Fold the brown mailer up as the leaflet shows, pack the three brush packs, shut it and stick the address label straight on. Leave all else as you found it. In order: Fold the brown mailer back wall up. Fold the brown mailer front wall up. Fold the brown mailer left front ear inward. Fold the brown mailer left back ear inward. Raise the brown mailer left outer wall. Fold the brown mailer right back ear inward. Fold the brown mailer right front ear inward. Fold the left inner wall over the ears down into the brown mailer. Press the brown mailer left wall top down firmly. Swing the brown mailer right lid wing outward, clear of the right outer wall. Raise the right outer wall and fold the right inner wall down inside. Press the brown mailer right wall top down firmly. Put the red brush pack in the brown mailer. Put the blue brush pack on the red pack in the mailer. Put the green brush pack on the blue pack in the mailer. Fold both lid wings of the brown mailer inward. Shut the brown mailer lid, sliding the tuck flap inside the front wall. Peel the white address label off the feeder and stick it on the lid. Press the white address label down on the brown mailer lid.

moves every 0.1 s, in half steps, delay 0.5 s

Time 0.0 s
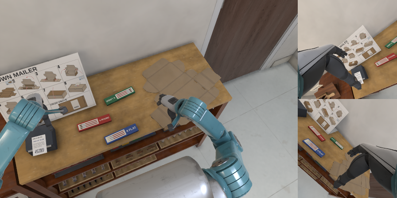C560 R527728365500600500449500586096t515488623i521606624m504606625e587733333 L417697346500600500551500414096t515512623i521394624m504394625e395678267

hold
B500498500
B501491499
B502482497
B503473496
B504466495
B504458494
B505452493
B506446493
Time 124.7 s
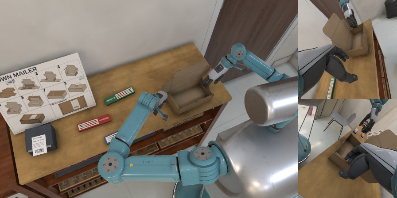C560 R593773433497600500411498454038t516519624i521574625m504570622e673745414 L522761390500600500453500412062t515492624i521415625m504415625e478715306

R511462502500508494500t500490500i500511500m499529504 L421514494500476500500
R520452503499522496500 L396516491500468500500
R539458507499538498500t500495500m501498497 L392516486500466500500
R550478509499548498500i500501500m501489497 L392518488500466500500
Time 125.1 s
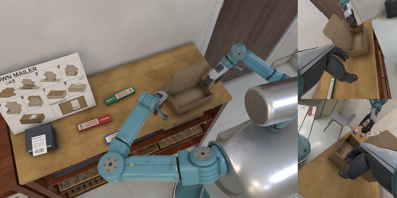C560 R593773433497600500411497454039t516519624i521575625m504571623e673745414 L522761390500600500453500412062t515492624i521415625m504415625e478715306

R554486512499552498500m501488498 L393518489500466500500
R553486510500552500500 L393520489500466500500
R551486510500550500500 L392518488501466502500
R534492506500534500500 L392518488501466502500
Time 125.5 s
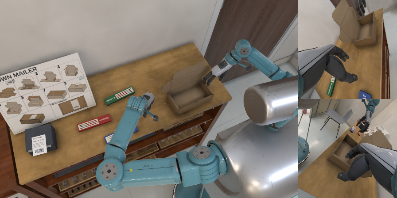C560 R598764434499600500405499469067t515509624i521585625m503597628e679743415 L502764388500600499473500404062t515492624i521415625m504415625e478712296

R514498503500514500500 L391518490501466502500
L391520490498468501500
L393520489498468501500
L395518489501466502500
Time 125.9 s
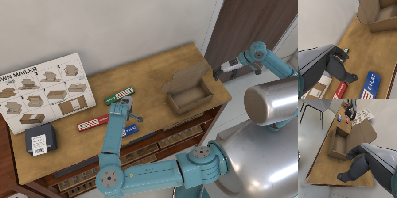C560 R610761436500600500400500507062t515508624i521586625m504586626e693741410 L479768386501600500498500400062t515492624i521415625m504415625e479709291

L397516488501466502500
L429512493501478502500
L471506498
hold
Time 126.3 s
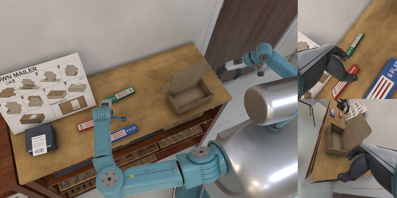C560 R611761437500600500401500513062t515508624i521586625m504586626e695741409 L456772383501600499522499403062t515492624i521415625m504415625e479711292

hold
L503520503e500500504
L506542504500498500500
L508546503
